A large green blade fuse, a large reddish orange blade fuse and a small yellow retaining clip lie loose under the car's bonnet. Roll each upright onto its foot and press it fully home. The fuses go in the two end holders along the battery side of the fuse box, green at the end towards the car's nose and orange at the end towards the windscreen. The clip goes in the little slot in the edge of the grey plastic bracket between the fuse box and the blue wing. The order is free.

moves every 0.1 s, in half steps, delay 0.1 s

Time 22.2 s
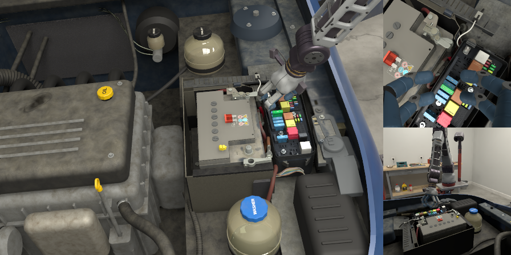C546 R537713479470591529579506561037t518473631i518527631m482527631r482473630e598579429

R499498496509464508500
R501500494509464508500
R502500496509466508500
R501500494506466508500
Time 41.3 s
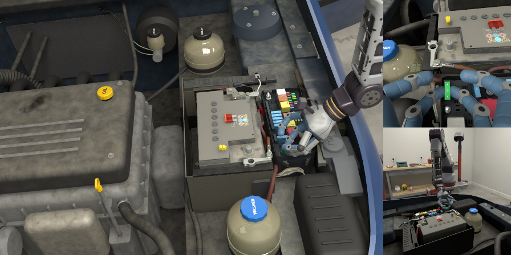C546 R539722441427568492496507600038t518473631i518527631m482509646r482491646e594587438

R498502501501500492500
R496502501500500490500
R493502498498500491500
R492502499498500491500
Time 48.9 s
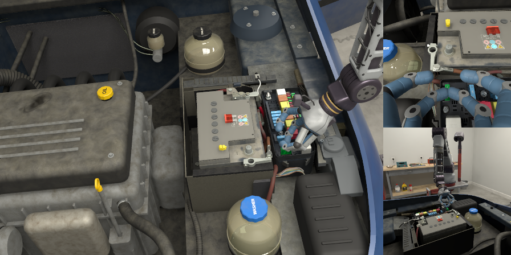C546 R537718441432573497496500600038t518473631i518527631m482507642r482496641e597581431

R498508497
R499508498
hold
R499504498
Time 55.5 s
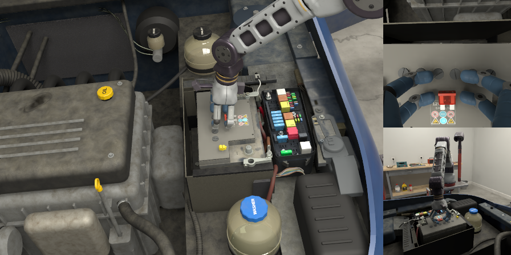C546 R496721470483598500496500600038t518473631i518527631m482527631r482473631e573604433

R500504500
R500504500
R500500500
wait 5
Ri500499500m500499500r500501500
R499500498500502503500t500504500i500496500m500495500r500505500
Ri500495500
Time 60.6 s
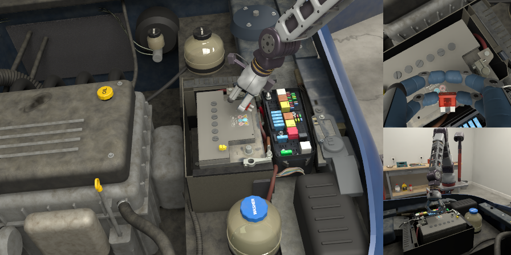C546 R510711476457588518548506588000t518491630i518504630m482521631r482479631e589586431

R523500510503524508500
R518498506502518506500
R517500505502514503500
R515502503504512502500
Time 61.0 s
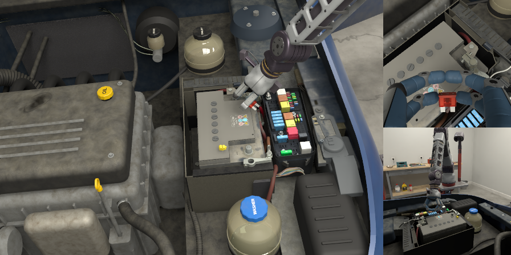C546 R515710478455585527561507579000t518491630i518504630m482521631r482479631e592584429

R510502503502510503500
R507500502504510505500
R507500502504510505500
R510500503502510503500
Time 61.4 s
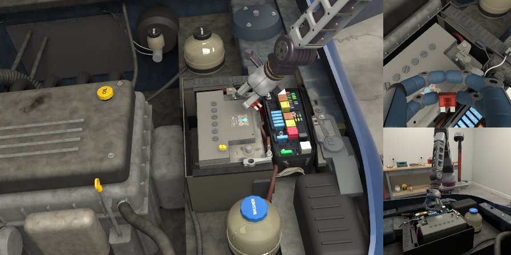C546 R517710479456584533567507574000t518491630i518504630m482521631r482479631e592583429

R512500503502508503500
R510500503502510503500
R512500503504514505500
R522502505508522507500
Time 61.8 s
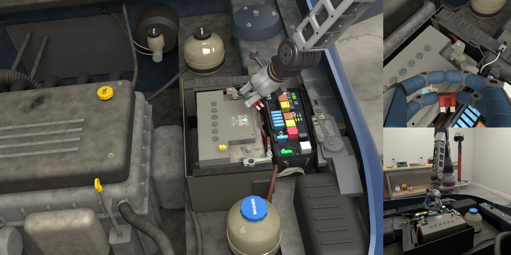C546 R519710480456582537572508569000t518491630i518504630m482521631r482479631e592582428

R532502508512530508500
R533502509513534507500
R536502510517534505500
R535506508518534503500
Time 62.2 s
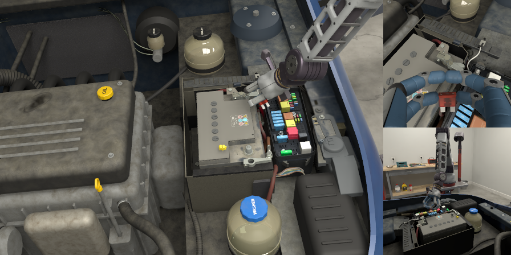C546 R525710482461576553585507552000t518491630i518504630m482521631r482479631e591582426

R532506505518534503500
R531506506520534502500
R529508505521532501500
R527510504521532501500
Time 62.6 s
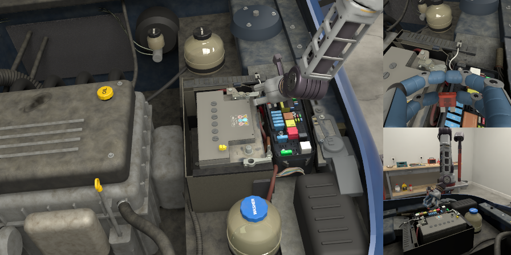C546 R532711484475567570595504531000t518491630i518504630m482521631r482479631e586585422

R524510504521530501500
R517512502520526499500
R513514500519522498500
R507514499514516499500
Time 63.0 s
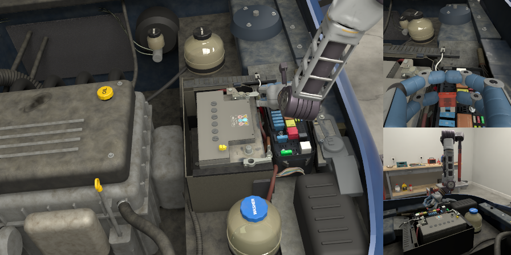C546 R537713485490555583599502511000t518491630i518504630m482521631r482479631e578591420

R504512499510512500500
hold
R500502500502502499500
hold
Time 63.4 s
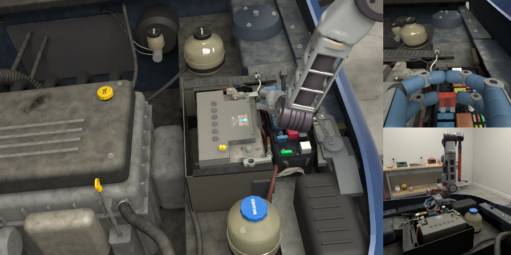C546 R538715485496550586600501504000t518491630i518504630m482521631r482479631e573596419

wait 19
Ri500498499
hold
hold
hold
hold
hold
hold
hold
hold
hold
hold
hold
hold
hold
hold
R496510495
R493520488
R494520487
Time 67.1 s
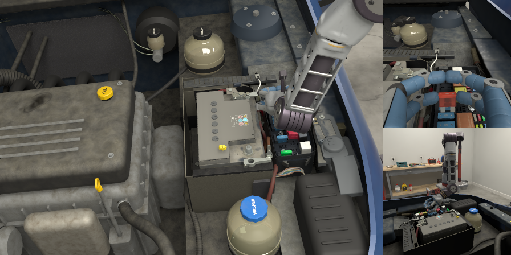C546 R538717484497550586600501504000t518491630i518504630m482521631r482479631e572597419

R498514491
R499512493
R499508493
R500502490
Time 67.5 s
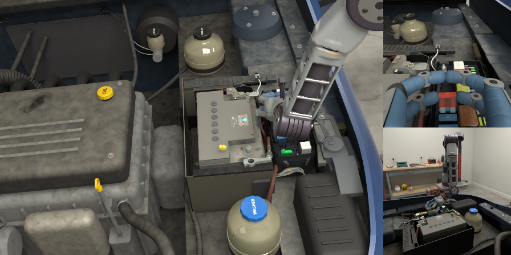C546 R537720482497550586600501504000t518491630i518504630m482521631r482479631e570600418

R501500489
R500498487
R500500487
R502502486
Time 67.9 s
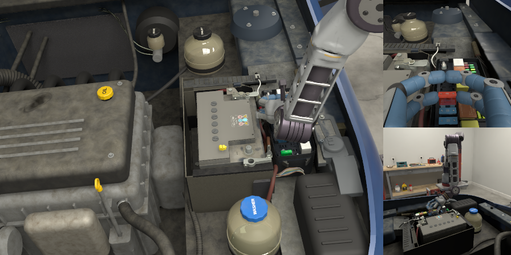C546 R537720480496550586600501504000t518491630i518504630m482521631r482479631e569600417

R500504484
R500504484
R500506487
R502506499
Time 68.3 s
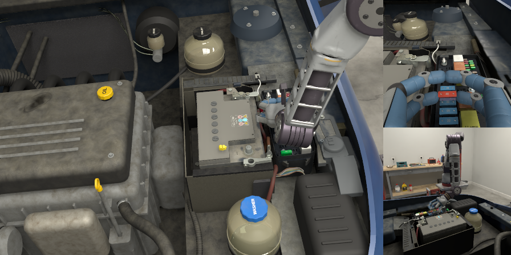C546 R537720477496550586600501504000t518491630i518504630m482521631r482479631e569600415

R501504507
R500502510
hold
hold
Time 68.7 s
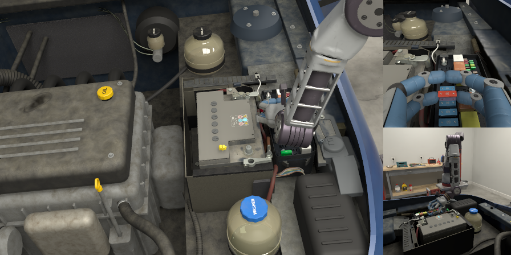C546 R537721478496550586600501504000t518491630i518504630m482521631r482479631e568601415

R500500500
Rr500503499
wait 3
Rt500501499
Rt500495500i500505500m500500499r500500499
Rt500487501i500516501m500504500r500497500
Rt500482502i500522501m500506500r500494500
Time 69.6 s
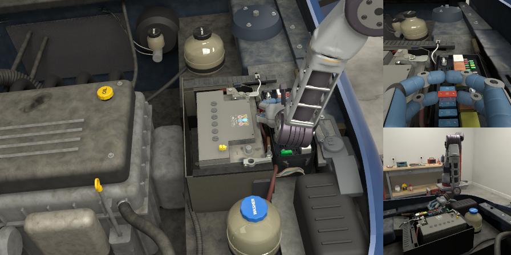C546 R537721478497550586600501504001t518489630i518506630m482521630r482479630e568601415

Ri500519500m500506500r500494500
Ri500512500r500496500
Rt500498499i500504500m500501500
Ri500501500
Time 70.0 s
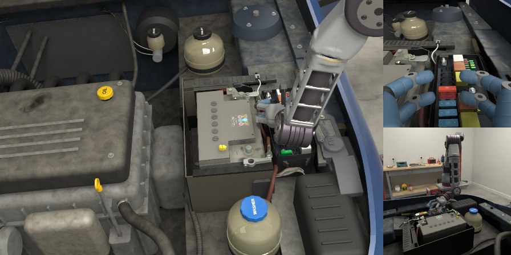C546 R537721478497550586600501504037t518473632i518527631m482527630r482473630e568601415

hold
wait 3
R500480500
R500460500497496500500
R500460500488490494500
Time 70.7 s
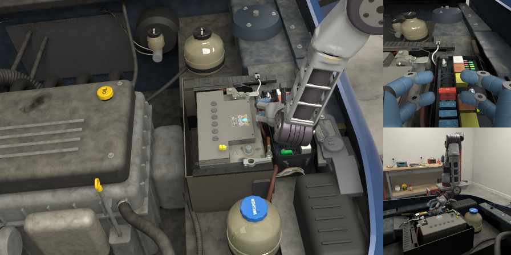C546 R537718478496550586600501504038t518473631i518527631m482527630r482473630e569600415

R497476502478486485500
R495484504474482480500
R495488504475478482500
R497492502476476483500
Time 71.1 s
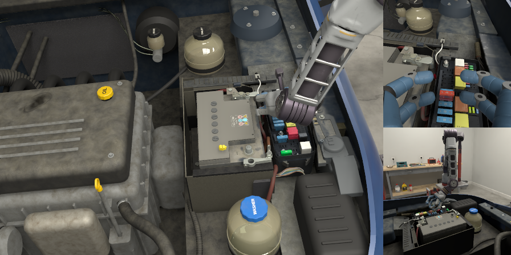C546 R537713478493563577598491516038t518473631i518527631m482527630r482473630e578590416

R496494501475476484500
R496494501476474486500
R497496502478472489500
R498500501478470492500
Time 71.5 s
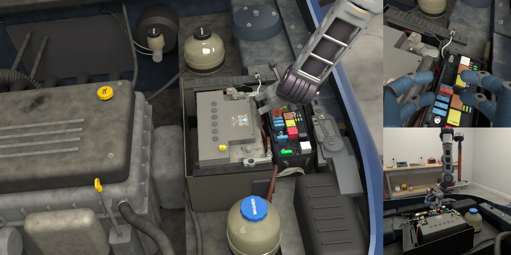C546 R536712478487576564592485536038t518473631i518527631m482527630r482473630e585584419

R498500501479468493500
R498498501482466494500
R499500498483466495500
R499502498483466498500
